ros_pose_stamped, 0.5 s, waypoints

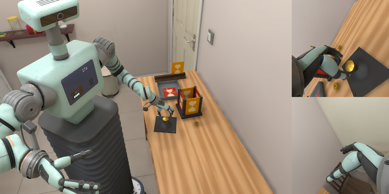R 447 -341 581, 61 74 -27, 77 -63 0, 81, tips 13 -10 103, 18 89 104, 3 90 105. L 301 351 87, 4 13 -99, -93 -35 -8, 52, tips 13 -7 104, 20 -72 105, 6 -72 105. Base. Camera 709 -502 1008, -41 65 -63, 87 49 -6
right_pose: {position: {x: 0.4466, y: -0.3410, z: 0.5812}, orientation: {x: -0.718, y: -0.342, z: -0.549, w: 0.257}}
right_gripper: {position: 0.0806}
right_thumb: {thumb_x: 0.0126, thumb_y: -0.0103, thumb_z: 0.1033}
right_index: {index_x: 0.0178, index_y: 0.0890, index_z: 0.1043}
right_middle: {middle_x: 0.0034, middle_y: 0.0896, middle_z: 0.1053}
left_pose: {position: {x: 0.3008, y: 0.3508, z: 0.0870}, orientation: {x: -0.821, y: 0.567, z: 0.022, w: 0.064}}
left_gripper: {position: 0.0522}
left_thumb: {thumb_x: 0.0129, thumb_y: -0.0071, thumb_z: 0.1041}
left_index: {index_x: 0.0199, index_y: -0.0720, index_z: 0.1055}
left_middle: {middle_x: 0.0055, middle_y: -0.0719, middle_z: 0.1051}
base: {forward: 0.0000, left: 0.0000, turn_left: 0.000}

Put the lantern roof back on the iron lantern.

right_pose: {position: {x: 0.4458, y: -0.3411, z: 0.5815}, orientation: {x: -0.718, y: -0.342, z: -0.549, w: 0.257}}
left_pose: {position: {x: 0.3018, y: 0.3515, z: 0.0519}, orientation: {x: -0.819, y: 0.571, z: 0.026, w: 0.059}}
left_gripper: {position: 0.0521}
left_thumb: {thumb_x: 0.0130, thumb_y: -0.0071, thumb_z: 0.1041}
left_index: {index_x: 0.0198, index_y: -0.0716, index_z: 0.1050}
left_middle: {middle_x: 0.0056, middle_y: -0.0718, middle_z: 0.1050}
base: {forward: 0.0001, left: -0.0001, turn_left: 0.000}
